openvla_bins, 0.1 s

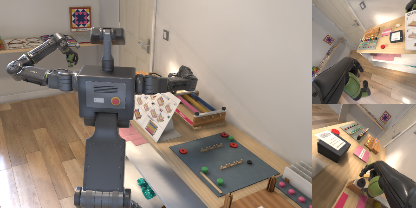R 119 -93 2305, -6 90 44, -49 -41 77, 15, tips 2 25 125, 27 65 125, 6 44 72, -10 41 64, -21 40 58. L -524 -237 1980, -5 90 44, -26 41 -87, 16, tips 17 -26 107, 17 -69 108, 6 -44 74, -10 -40 66, -22 -39 60. Base. Camera 1857, 6 -90 -44

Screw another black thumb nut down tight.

128 128 128 128 128 128 9 129 130 128 126 126 128 128 128 128 128 128 128 128 128 128 128 128 128 128 128 128 42 128 128 128 128 128 128 128 128 128 128 128 128 128 128 128 128 128 128
